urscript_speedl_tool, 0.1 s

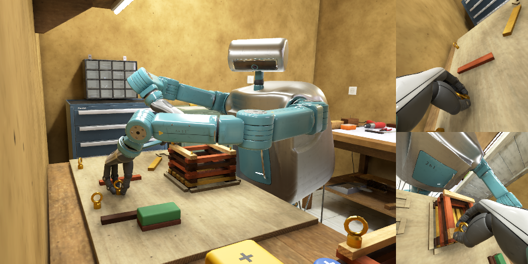R -77 197 955, 3 100 0, 97 -3 -26, 9, tips 15 34 124, 21 58 125, 4 57 125. L -217 309 785, 0 100 0, 84 0 -54, 10, tips 15 -35 123, 21 -60 125, 4 -60 125. Base. Camera 338, 0 18 98, 100 -1 0

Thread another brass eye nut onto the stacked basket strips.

speedl(in_tool([0.000, 0.000, 0.000, 0.00, 0.00, 0.00]), a=5) # right
rq_move(255) # right
set_thumb([0.000, 0.000, 0.000]) # right
set_index([0.000, 0.000, 0.000]) # right
set_middle([0.000, 0.000, 0.000]) # right
speedl(in_tool([0.000, -0.002, -0.013, 0.00, 0.00, 0.00]), a=5) # left
rq_move(255) # left
set_thumb([0.000, 0.000, 0.000]) # left
set_index([-0.006, 0.011, -0.003]) # left
set_middle([0.000, 0.000, 0.000]) # left
set_base([0.000, 0.000, 0.00])
